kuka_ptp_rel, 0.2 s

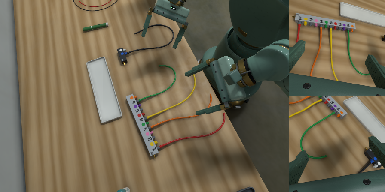R joints 133 32 -101 117 -138 69 21, 611 -29 138, 69 35 -64, 68 -61 41, 110. L joints 84 47 -35 115 94 -100 -113, 638 209 162, 69 -34 -63, -33 -93 14, 110. Torso joints 138. Camera 827 349 676, -10 -38 -92, -86 50 -11

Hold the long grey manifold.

R: PTP_REL {A1 3.34, A2 0.39, A3 1.70, A4 0.81, A5 2.31, A6 1.97, A7 -1.38}
L: PTP_REL {A1 4.27, A2 0.21, A3 0.13, A4 0.48, A5 3.37, A6 -2.90, A7 2.46}
SET_torso({t1 -17.4})
